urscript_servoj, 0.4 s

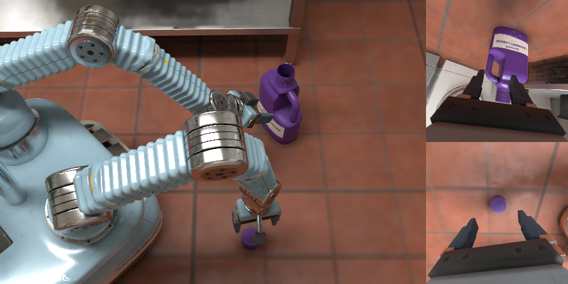R joints 28 35 -11 121 -40 16 -55, 371 -414 148, 0 1 -100, -84 55 1, 88. L joints -49 74 -8 81 -96 30 120, 594 -222 237, 72 -13 -68, 16 99 -2, 55. Torso joints 26. Camera 5 -682 1341, 33 38 -86, 71 -70 -3
servoj([0.4816, 0.6159, -0.1868, 2.1190, -0.6979, 0.2709, -0.9541]) # right
rq_move(16) # right
servoj([-0.8475, 1.2830, -0.1439, 1.4186, -1.6751, 0.5273, 2.0934]) # left
rq_move(106) # left
set_torso([0.026])

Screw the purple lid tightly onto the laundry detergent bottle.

servoj([0.4566, 0.8044, -0.2612, 2.0615, -0.8633, 0.1319, -1.0515]) # right
servoj([-0.8762, 1.5271, -0.2414, 1.2216, -2.0576, 0.6211, 2.4874]) # left
